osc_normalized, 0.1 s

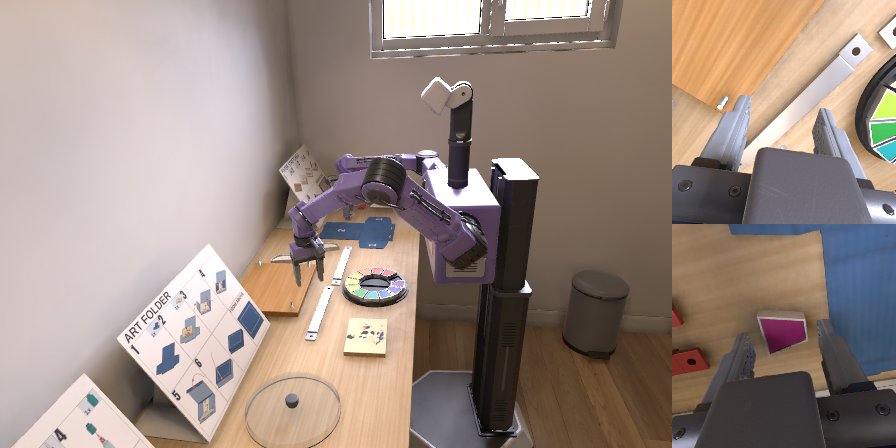R 421 -546 38, 0 0 -100, 15 99 0, 60. L 500 120 92, 0 -1 -100, -91 -41 0, 60. Base. Camera 281 1330 816, 10 -91 -41, -100 -8 -6

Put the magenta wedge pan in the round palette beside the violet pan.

[0.002, -0.005, -0.007, 0.000, 0.000, 0.000, -0.27, 0.000, 0.000, 0.000, 0.000, 0.000, 0.000, -0.27, 0.000, 0.000, 0.000]
